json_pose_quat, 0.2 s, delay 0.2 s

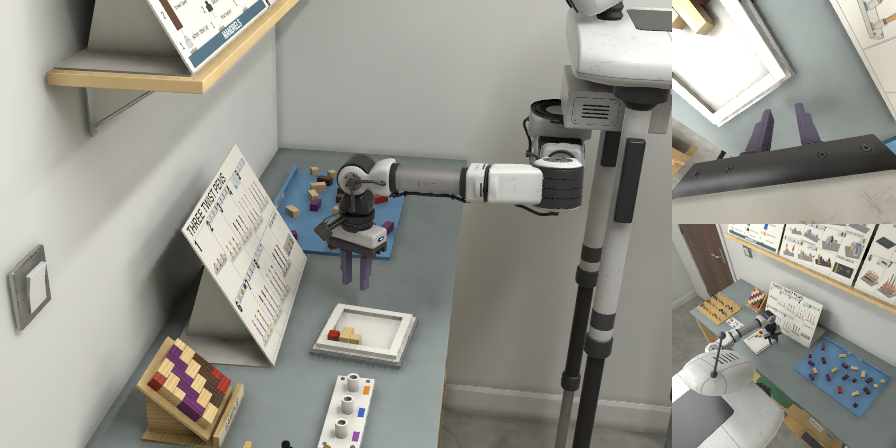R 623 340 920, -1 0 -100, 90 -44 -1, 31. Base. Camera 394 1886 1780, 16 -89 -43, -98 -18 1
{"arm": {"position": [0.623, 0.340, 0.920], "rotation": [0.003, -0.849, -0.529, 0.001], "gripper": 0.031}, "base": [0.000, 0.000, 0.000]}

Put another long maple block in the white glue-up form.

{"arm": {"position": [0.632, 0.216, 0.920], "rotation": [0.000, -0.927, -0.375, 0.005]}}
